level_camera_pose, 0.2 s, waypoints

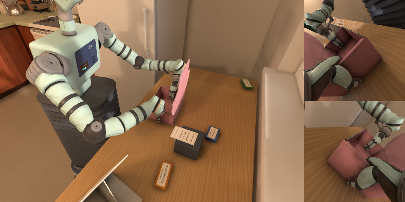R 34 700 690, -2 100 -5, 43 5 90, 6, tips 12 29 104, 16 46 104, 3 47 104. L 123 701 898, 3 100 5, 33 -6 94, 7, tips 13 -29 104, 18 -48 104, 4 -50 103. Base. Camera 1497, -1 63 77, 100 2 0
R508675422498600495543505590006t500500500i500500500m500500500 L531675475503600505533494594007t500500500i500500500m500500500 B500500500

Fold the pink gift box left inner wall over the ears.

R508675422499600496543505590007t501499500i502501500m500501500 L531675475503600505533494594010t500501499i500499500m500497500
